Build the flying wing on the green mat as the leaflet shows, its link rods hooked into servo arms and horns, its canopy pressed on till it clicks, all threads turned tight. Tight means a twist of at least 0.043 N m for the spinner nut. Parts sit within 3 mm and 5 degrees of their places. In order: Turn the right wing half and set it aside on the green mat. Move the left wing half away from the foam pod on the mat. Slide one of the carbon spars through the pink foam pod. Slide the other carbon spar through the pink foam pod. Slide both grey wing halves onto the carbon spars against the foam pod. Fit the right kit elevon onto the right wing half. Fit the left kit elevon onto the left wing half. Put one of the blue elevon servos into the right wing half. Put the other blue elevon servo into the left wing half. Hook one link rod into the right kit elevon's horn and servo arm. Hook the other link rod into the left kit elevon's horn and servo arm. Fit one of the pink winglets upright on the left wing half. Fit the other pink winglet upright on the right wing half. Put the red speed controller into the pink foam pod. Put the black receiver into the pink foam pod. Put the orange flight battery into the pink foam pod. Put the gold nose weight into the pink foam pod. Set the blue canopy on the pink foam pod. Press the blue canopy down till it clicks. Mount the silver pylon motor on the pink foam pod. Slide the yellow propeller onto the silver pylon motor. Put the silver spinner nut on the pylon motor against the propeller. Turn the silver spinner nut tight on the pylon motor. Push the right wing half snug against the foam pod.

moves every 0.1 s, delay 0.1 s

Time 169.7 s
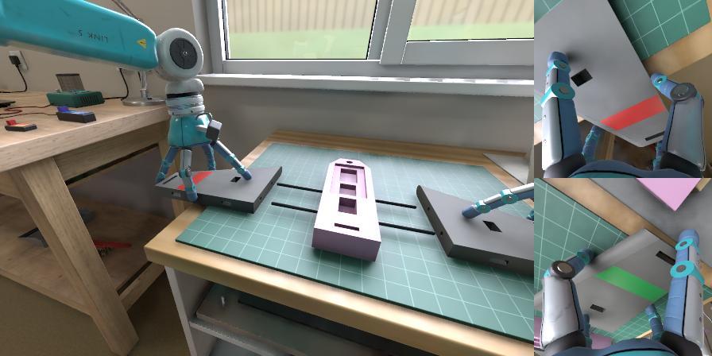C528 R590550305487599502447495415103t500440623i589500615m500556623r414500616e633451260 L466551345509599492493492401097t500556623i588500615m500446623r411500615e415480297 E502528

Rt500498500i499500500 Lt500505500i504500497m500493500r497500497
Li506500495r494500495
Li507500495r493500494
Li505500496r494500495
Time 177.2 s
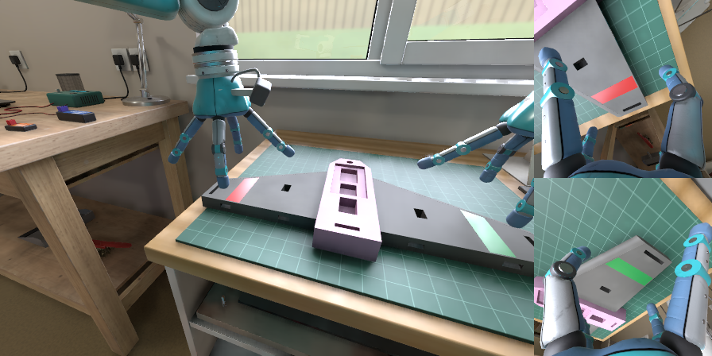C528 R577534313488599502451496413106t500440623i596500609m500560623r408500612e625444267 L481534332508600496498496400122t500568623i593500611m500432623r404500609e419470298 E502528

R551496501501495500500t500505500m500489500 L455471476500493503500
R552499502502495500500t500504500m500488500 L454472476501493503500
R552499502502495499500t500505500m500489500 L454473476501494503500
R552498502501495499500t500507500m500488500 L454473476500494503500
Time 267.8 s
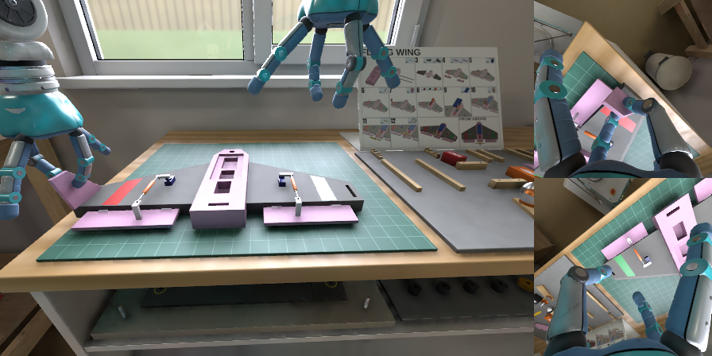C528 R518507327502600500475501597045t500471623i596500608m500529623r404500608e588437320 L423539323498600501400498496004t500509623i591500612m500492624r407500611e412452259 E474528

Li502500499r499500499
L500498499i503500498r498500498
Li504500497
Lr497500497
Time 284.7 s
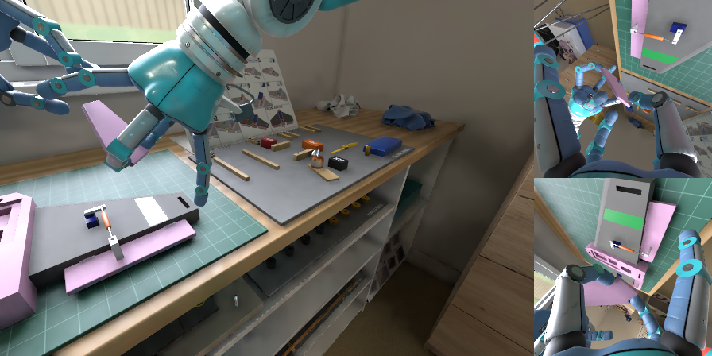C528 R462521306430572497504500400033t500477611i588500614m500524611r412500615e565461330 L444506312571571503430571497027t500520623i596500608m500480624r407500611e390446244 E474528

E551500
R498499499500499500500 L497498499500499500500 E580500
R496500499 L495500499 E595500
L500498498 E590500
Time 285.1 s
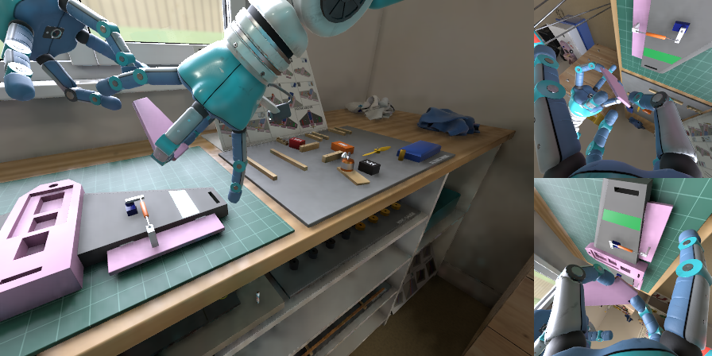C528 R476521311431572509487500401033t500477611i588500614m500524611r412500615e582461317 L459506320570570491430571509027t500520623i596500608m500480624r407500611e395446261 E483528

R502497498 L503498498 E564500
R503499500500501500500 L503499500
L502499501
hold
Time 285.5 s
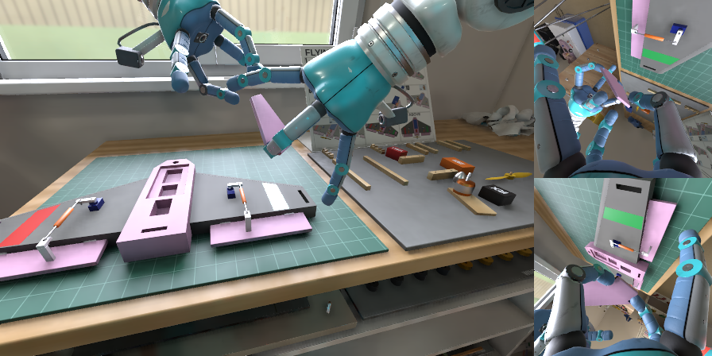C528 R503521315437572530457500410033t500477611i588500614m500524611r412500615e606461287 L491506329564570470436571530027t500520623i596500608m500480624r407500611e411446293 E502528

L500498498
R500498499
hold
hold
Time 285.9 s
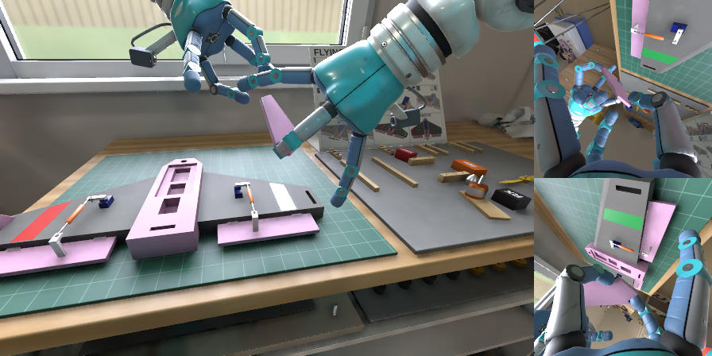C528 R505521315438572531455500411033t500477611i588500614m500524611r412500615e607461285 L492506329564570469437571531027t500520623i596500608m500480624r407500611e412446294 E502528

R500500498
R499502497
hold
hold
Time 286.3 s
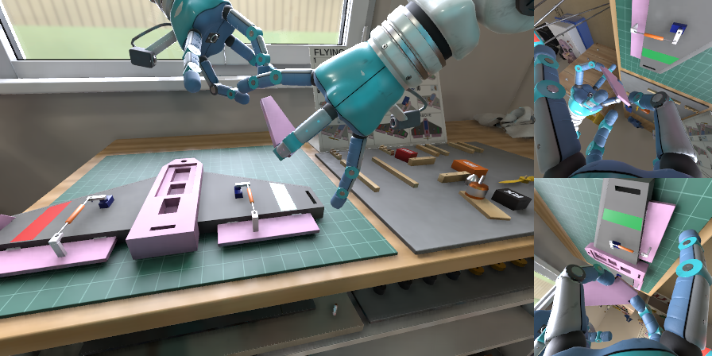C528 R505522314438572531455500411033t500477611i588500614m500524611r412500615e607462285 L492506329564570469437571531027t500520623i596500608m500480624r407500611e412446294 E502528

hold
L503503495499500497500
L505508491497500495500
R500499499m500497499 L508510491498500496500
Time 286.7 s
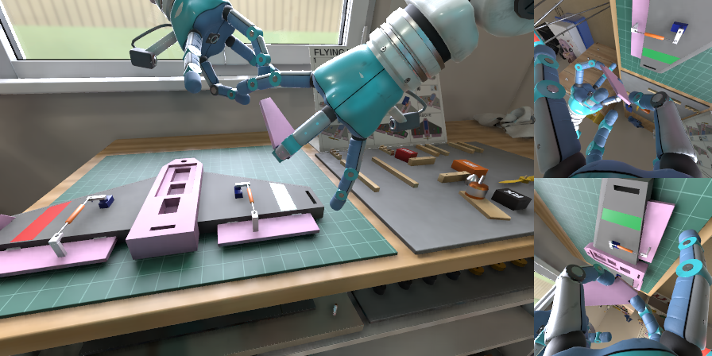C528 R505522314438572531455500411033t500477611i588500614m500524611r412500615e607462286 L493506328565569468438572530027t500520623i596500608m500480624r407500611e412447295 E502528

L510510492
L512509493
L510508494
L506505496
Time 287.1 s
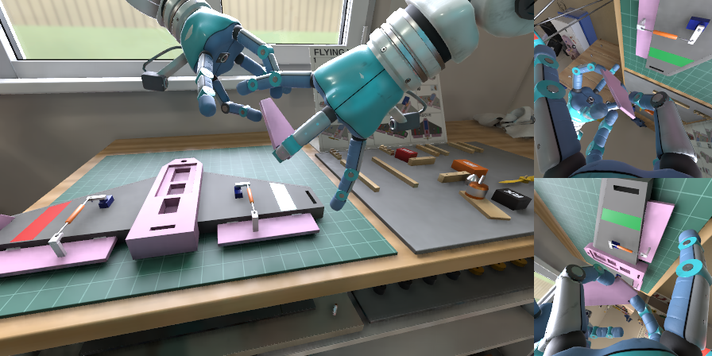C528 R505522314438572531455500411033t500477611i588500614m500523611r412500615e607462286 L497511325567566467441575529027t500520623i596500608m500480624r407500611e412450296 E502528

hold
hold
Lt500495500m500505500
Lm500506500
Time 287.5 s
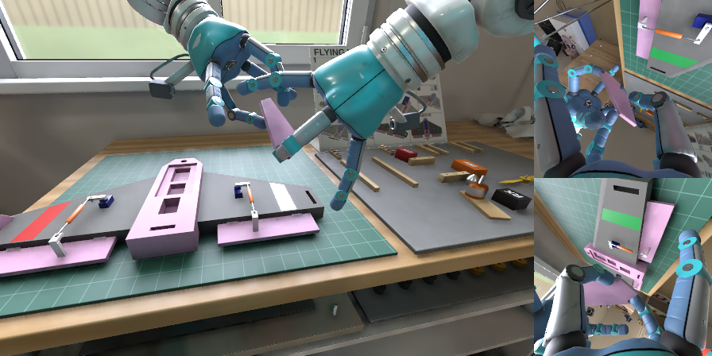C528 R505522314438572531455500411033t500477611i588500614m500523611r412500615e607462286 L499513324567566467440575529027t500520623i596500608m500480624r407500611e413451296 E502528

Lt500494500m500506500
Lt500494499m500507499
Lt500494500m500507499
Lt500495500m500506500
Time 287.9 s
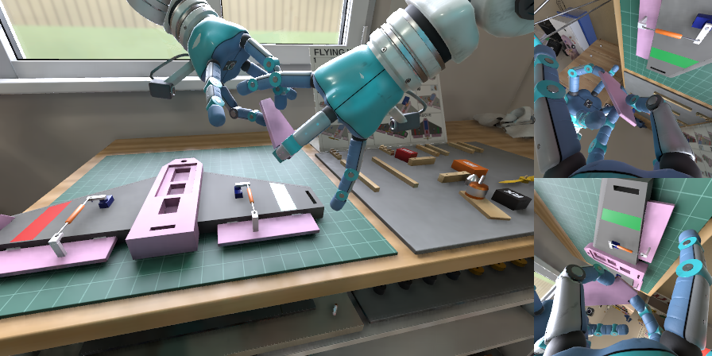C528 R505522314438572531455500411033t500477611i588500614m500523611r412500615e607462286 L499513324567566467440575529014t500513623i596500608m500486624r407500611e413451296 E502528

Lt500495500m500505500
Lt500495500m500506500
Lt500495500m500506500
Lt500499499i499500501m500504498r498500498
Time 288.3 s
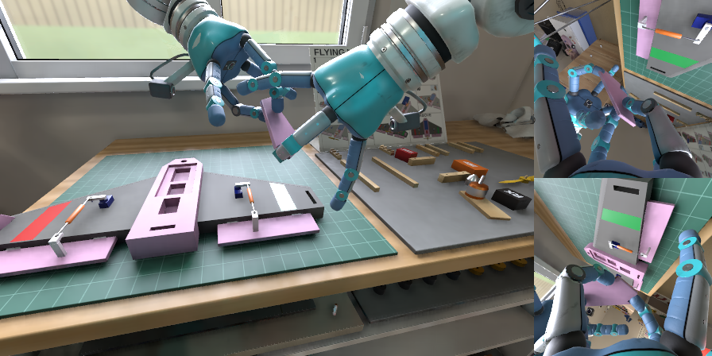C528 R505522314438572531455500411033t500477611i588500614m500523611r412500615e607462286 L499513324567566467440575529003t500508624i596500608m500492624r407500611e413451296 E502528

Lt500499498i498500502m500504497
Lr499500499
Li497500503m500502498
hold
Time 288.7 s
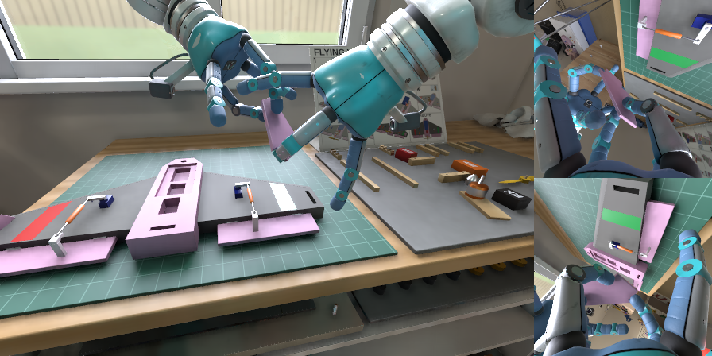C528 R505522314438572531455500411033t500477611i588500614m500523611r412500615e607462285 L499513324567566467440575529002t500508623i595500610m500493624r408500612e413451296 E502528

Rt500501500m500499500
Rt500499500m500501500 Li499500500m500503498
Rt500497500m500502500
Rt500496500m500504500
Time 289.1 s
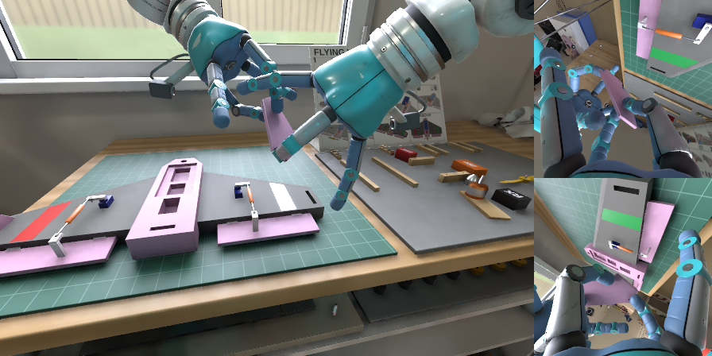C528 R505522314438572531455500411033t500476611i588500614m500523611r412500615e607462285 L499513324567566467440575529002t500508623i592500612m500492623r408500613e413451296 E502528

Rt500495500i501500499m500506500r498500499 Li500500501
Ri505500497r495500497
Ri506500496r495500496
R501497498i505500496r495500496
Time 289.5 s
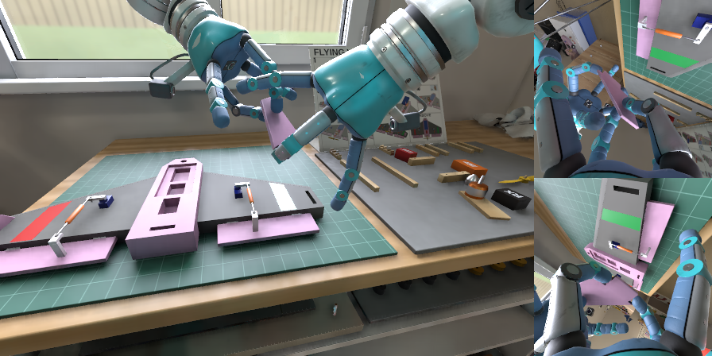C528 R505522314438572531455500411043t500471611i590500613m500528611r410500613e607462286 L499513324567566467440575529002t500508623i593500612m500493623r408500613e413451296 E502528

R506491495i503500497r496500497
R512484493i503500497 L500499499501501500500
R514482492i502500498r498500499 L502499499506507500500
R514484493500500499500e510482490 L506501499512515500500
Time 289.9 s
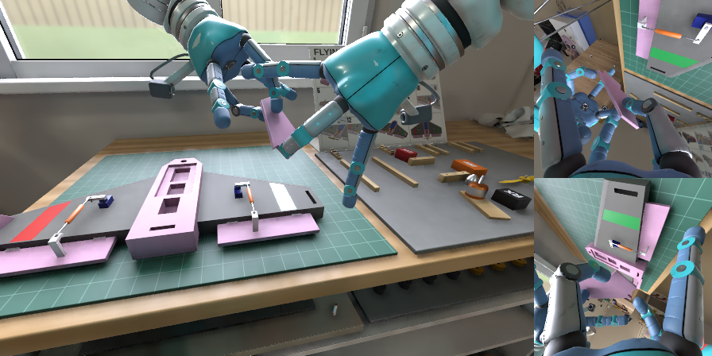C528 R508519313438572531455500411045t500471611i592500612m500529611r404500609e610460284 L499513324567566467441575530002t500508623i592500613m500493623r408500613e413451296 E502528

R518489495498500496500 L509502499518522500500
R523492497496500492500i502500498 L510503499522527499500
R533493496494500488500i502500498r499500499 L511504498524530500500
R542492496492499484500 L511504498524532500500
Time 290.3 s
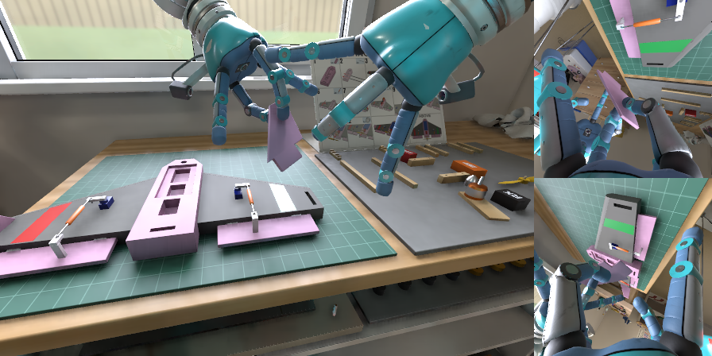C528 R516514311442576529455500411045t500471611i591500613m500529611r405500609e614451279 L502515324557575465455563563002t500508623i592500613m500493623r408500613e420452297 E502528

R550491495490499481500 L512504498523533500500
R553490495490500480500i504500497 L511504499523533500500
R554490495490500479500 L511504498522534500500
R553491494489500480500 L512504498521535501500
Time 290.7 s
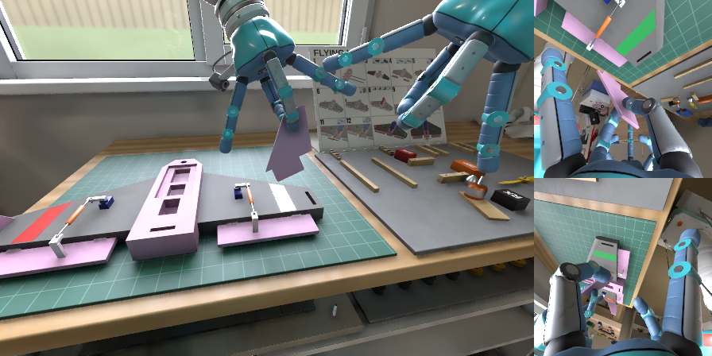C528 R537511309464592518455500410045t500471611i590500614m500529611r405500610e620442271 L506518324540586470496535594002t500508623i592500613m500493623r408500613e430451298 E502528

R548492495490500482500i503500497e504489489 L512505498520535502500
R542493496492499484500i503500497 L511505498518536502500
R531494496494500487500i503500497 L510504498516536503500
R521496497496500491500 L511504498515537505500
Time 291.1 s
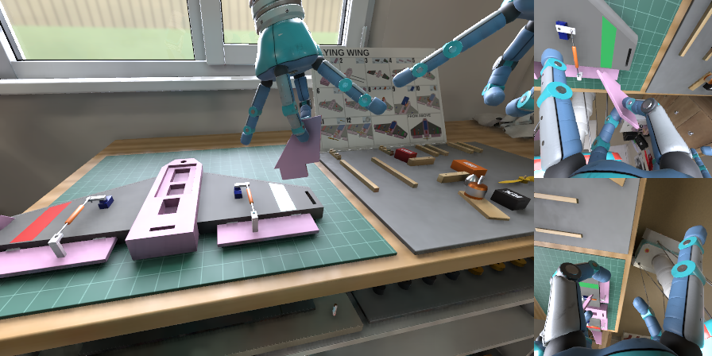C528 R559508307490599504456500410045t500471611i593500612m500529611r405500610e623438265 L511520324524595479546508589002t500508623i592500613m500493623r408500613e439450297 E502528

R511498498498500495500 L512505498514537506500
L511507497513537506500
L510510498512536506500e524501494
L509514498511532506500
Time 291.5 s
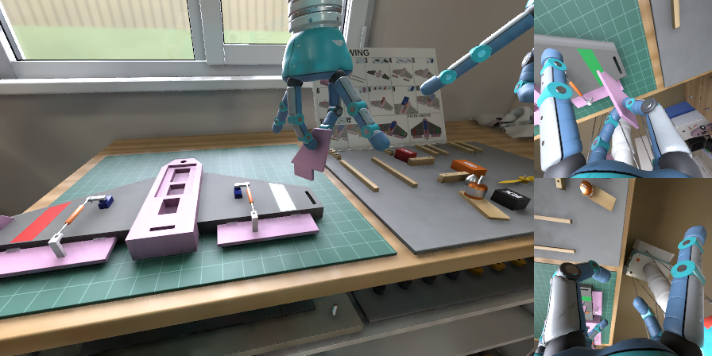C528 R565507306499600500456500410045t500471611i593500611m500529611r405500610e623437265 L515523324507599491586499551002t500508623i592500613m500493623r408500613e450451296 E502528

L506517498507519503500
L502517499502507501500
L499511499
hold
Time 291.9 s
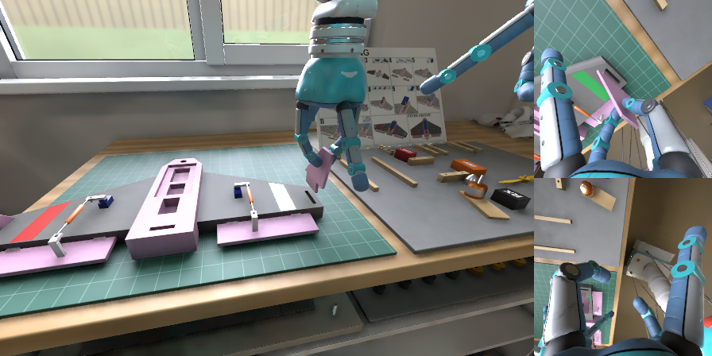C528 R565507307499600501456500410045t500471611i593500611m500529611r405500610e623437265 L517530324500600500598500522002t500508623i592500613m500493623r408500613e456453294 E502528

L500499499
hold
hold
hold
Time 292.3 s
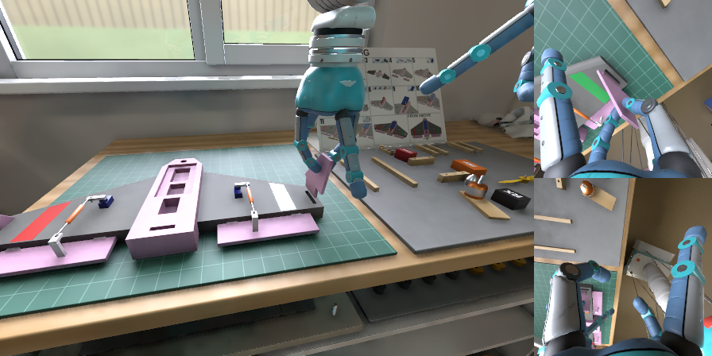C528 R565507307499600501456500410045t500471611i593500611m500529611r405500610e623437265 L517531324500600499598500522002t500508623i592500613m500493623r408500613e456454294 E502528

R500498499 L500503498502500499500
L500508497503500498500
L499509497
L499509499
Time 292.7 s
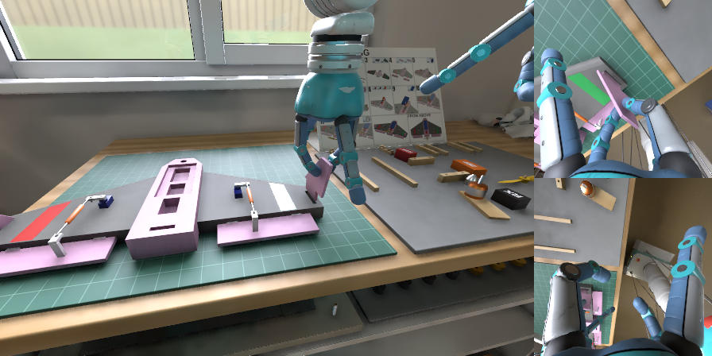C528 R565507306499600500456500410045t500471611i593500611m500529611r405500610e623437265 L517534323501600502598498522002t500508623i592500613m500493623r408500613e455454295 E502528

L500509499
L500508499
L500504499
hold
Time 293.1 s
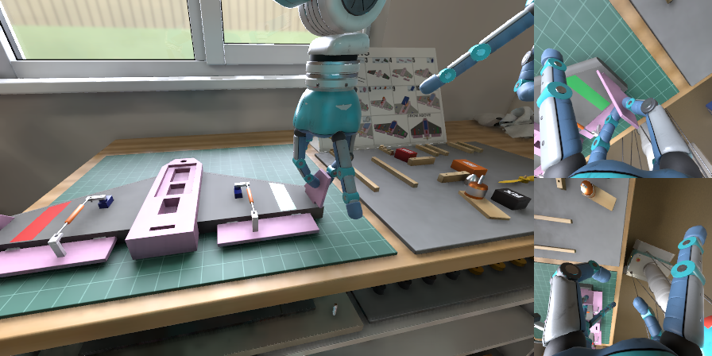C528 R565507307499600501456500410045t500471611i593500611m500529611r405500610e623437265 L517538323502600502598498522002t500508623i592500613m500493623r408500613e455457295 E502528

hold
L500499499m500501499r499500499
Lt500499500m500501500
Lt500501500m500499500r499500500
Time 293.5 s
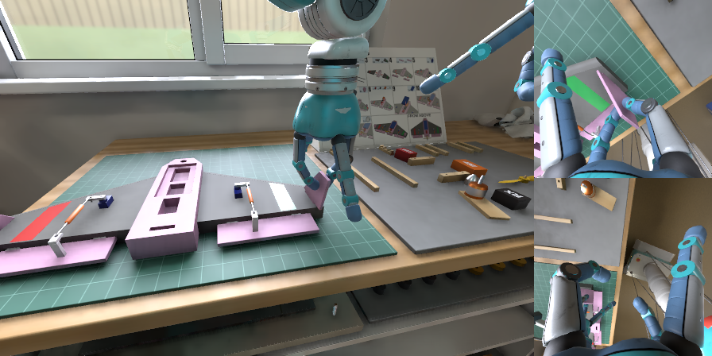C528 R565507307499600501456500410045t500471611i593500611m500529611r405500610e623437265 L517538323502600502598498522002t500508623i592500613m500492623r409500613e455457295 E502528

Lt500503500m500498500
Lt500504500m500497500
Lt500504500m500496500r499500500
Li502500498r497500498
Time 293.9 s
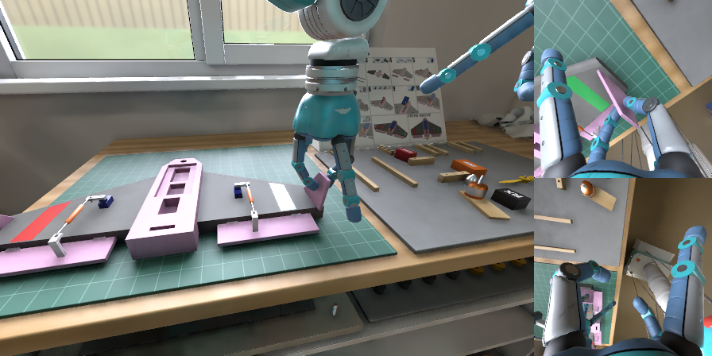C528 R565507307499600501456500410045t500471611i593500611m500529611r405500610e623437265 L517538323502600502598498522007t500510623i592500613m500491623r409500613e455457295 E502528

Li503500497r497500497
L500496499i504500497r497500497
L500487499m500499500r497500497
L499476500t500504500i502500498m500496500r498500498
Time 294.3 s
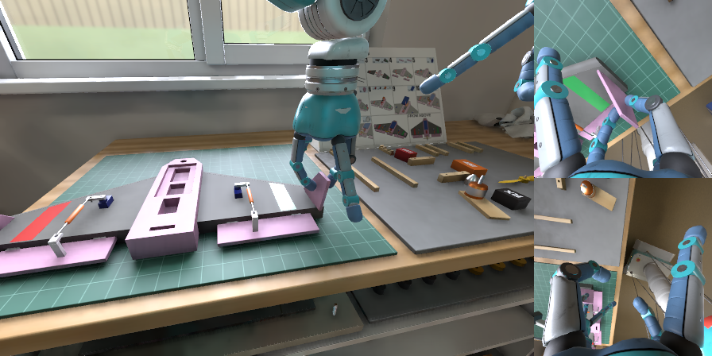C528 R565507307499600501456500410045t500471611i593500611m500529611r405500610e623437265 L517538323502600502598498522012t500513623i594500610m500488623r408500612e455457295 E502528

L495465499t500507500m500493500
L487459497
L468467494r498500498
L451479491499501501500
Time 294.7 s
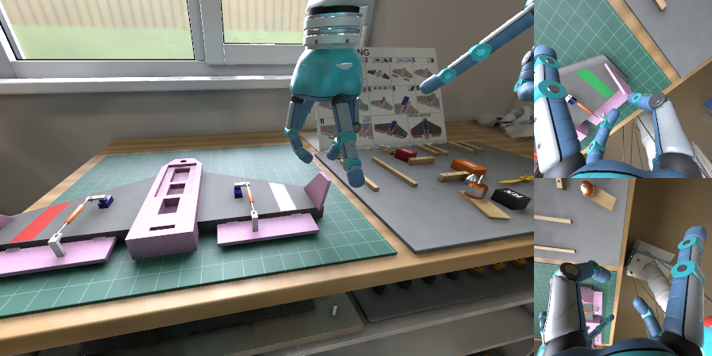C528 R565507307499600501456500410045t500471611i593500611m500529611r405500610e623437265 L515525323502600502598498522023t500519623i596500609m500482623r409500613e451448295 E502528

L443486490e446477499
L443488489e447477494
L443488488r496500497
L442487489499500501500
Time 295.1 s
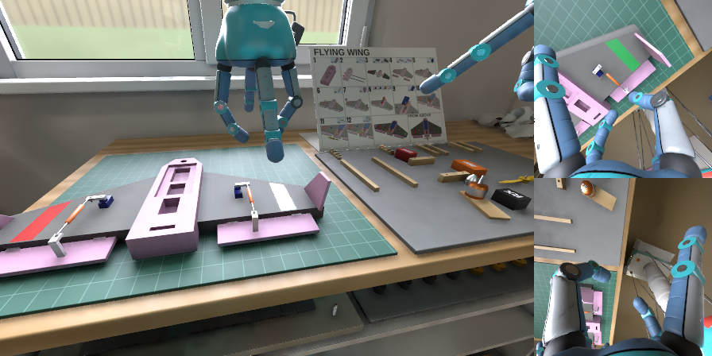C528 R565507307499600500456500410045t500471611i593500611m500529611r405500610e623437265 L492518319501600501598499521026t500520623i596500608m500481623r410500614e429437294 E502528

L442488490
L442488490r497500497
L442487489499500501500r497500497
L443487489r497500497e453494473
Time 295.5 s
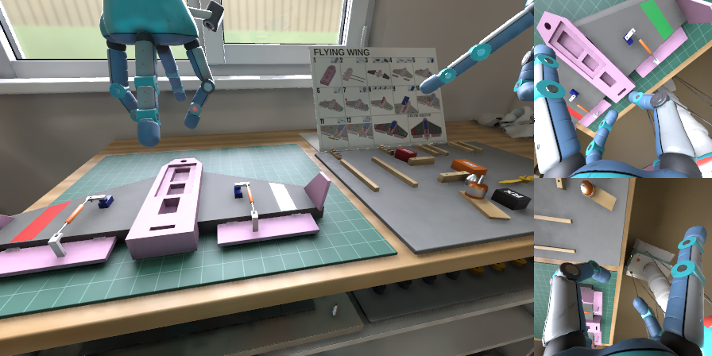C528 R565507307499600500456500410045t500471611i593500611m500529611r405500610e623437265 L467513314501600501598499521026t500520623i596500608m500481623r407500611e405432287 E502528

L448489490e459495472
L456490491
L467492493499500501500
L477494496
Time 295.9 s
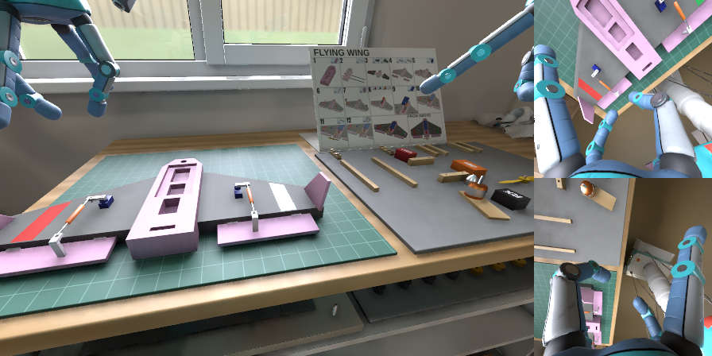C528 R565507307499600501456500410045t500471611i593500611m500529611r405500610e623437265 L445509309501600500598500521026t500520623i596500608m500481623r407500611e386431274 E502528

L489496498
hold
L500499499
hold
hold
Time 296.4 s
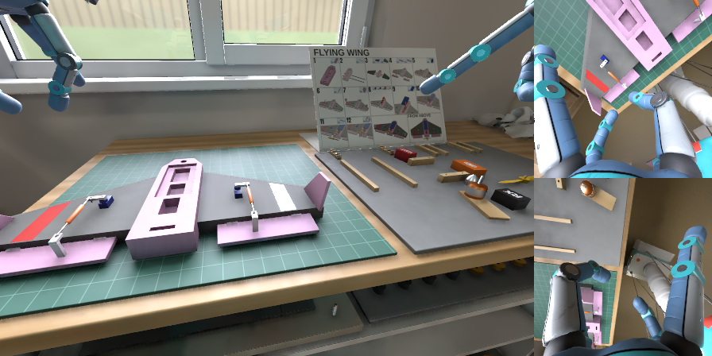C528 R565507307499600501456500410045t500471611i593500611m500529611r405500610e623437265 L438507308500600499598500521026t500520623i596500608m500481623r407500611e381431270 E502528

hold
Rt500498502m500502502
Rt500489508m500511508
Rt500475513m500527513
Rt500465510i502500498m500533510
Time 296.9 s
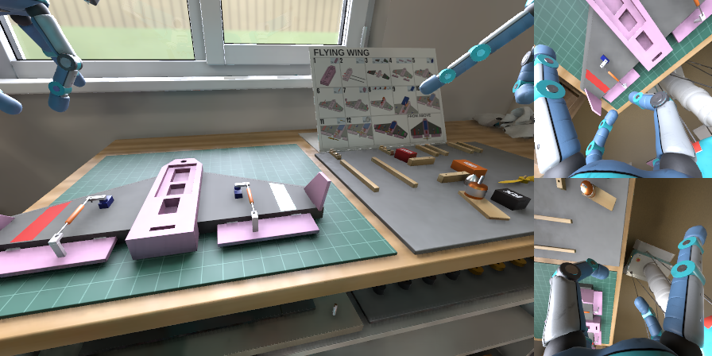C528 R565507307499600501456500410058t500464617i593500611m500536617r405500610e623437265 L438508308500600499598501521026t500520623i596500608m500481623r407500611e381431270 E502528

Rt500471504m500528504
Rt500481499m500520499
Ri502500498
Ri504500496m500505499
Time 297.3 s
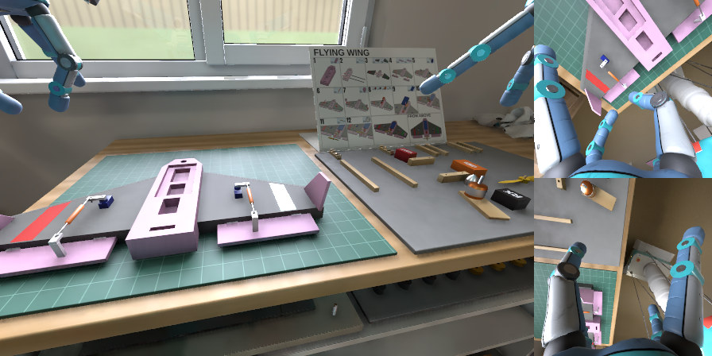C528 R565507307499600501456500410126t500430624i592500612m500570624r405500610e623437265 L438508308500600499598501521026t500520623i596500608m500481623r407500611e382431270 E502528

hold
B500500503
B499500511
B498500525
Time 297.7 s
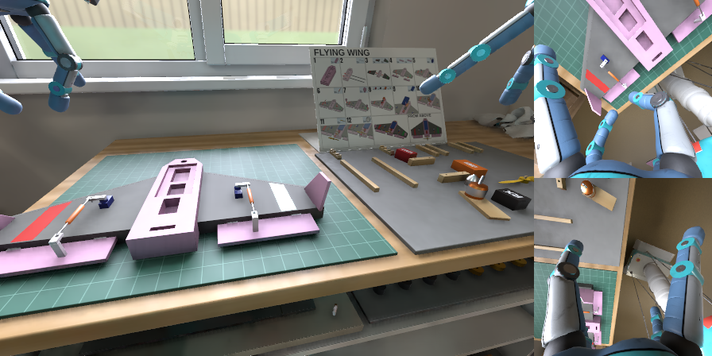C528 R565507307499600500456500410126t500427623i592500612m500573623r405500610e623437264 L438508308500600499598501521026t500520623i596500608m500481623r407500611e382431271 E502528

R499498498 L499498498 B497501538
B497502548
R499499501 L499499500 B496503557
B496504567
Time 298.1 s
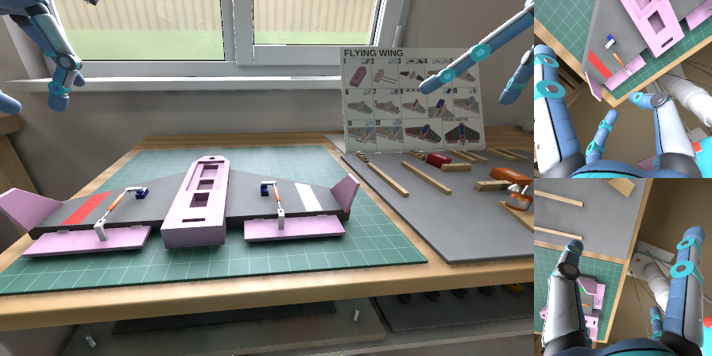C527 R564507307499600501456500410126t500427623i592500612m500573623r405500610e624437263 L438507308500600499598501521026t500520623i596500608m500481623r407500611e383431273 E502528

L499499499 B495506573
R499499500 B495508577
B495511580
B495513581
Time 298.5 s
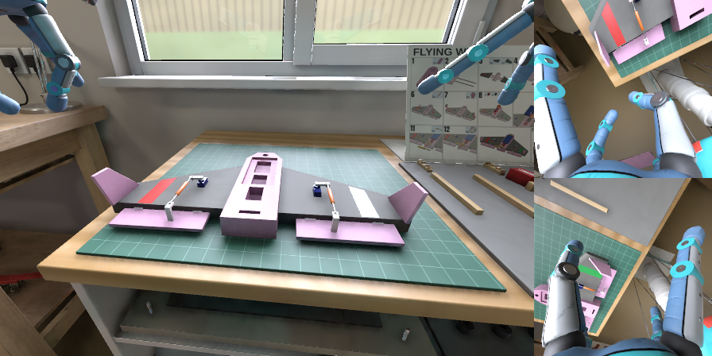C527 R564507307499600501456500410126t500427623i592500612m500573623r405500610e624437262 L438507308500600499598501521026t500520623i596500608m500481623r407500611e383431274 E502528

B494515577
B495518573
B496520568
B498522560
